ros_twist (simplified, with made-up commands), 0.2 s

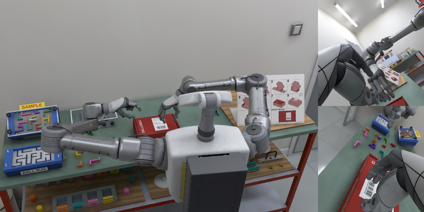R 534 67 142, -6 0 -100, -8 100 0, 44, tips 14 21 134, 25 81 135, 6 82 136, -11 81 132. L 487 254 237, 9 -78 -62, -7 62 -78, 22, tips 14 -24 134, 16 -78 135, 7 -47 80, -11 -43 71. Base. Camera -941 320 1274, 81 -11 -57, -12 -99 1

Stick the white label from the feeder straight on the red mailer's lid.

right_twist: {linear: {x: -0.030, y: -0.175, z: 0.166}, angular: {x: 0.00, y: 0.00, z: 0.00}}
right_gripper: {position: 0.062}
right_thumb: {thumb_x: -0.004, thumb_y: -0.030, thumb_z: 0.000}
right_index: {index_x: 0.000, index_y: 0.032, index_z: 0.000}
right_middle: {middle_x: 0.002, middle_y: 0.028, middle_z: 0.000}
right_ring: {ring_x: 0.000, ring_y: 0.032, ring_z: 0.000}
left_twist: {linear: {x: -0.003, y: 0.001, z: 0.017}, angular: {x: 0.00, y: 0.00, z: 0.00}}
left_gripper: {position: 0.031}
left_thumb: {thumb_x: -0.001, thumb_y: 0.008, thumb_z: 0.000}
left_index: {index_x: -0.001, index_y: -0.010, index_z: 0.000}
left_middle: {middle_x: 0.000, middle_y: 0.000, middle_z: 0.000}
left_ring: {ring_x: 0.000, ring_y: 0.000, ring_z: 0.000}
cmd_vel: {linear: {x: 0.000, y: -0.001}, angular: {z: 0.00}}
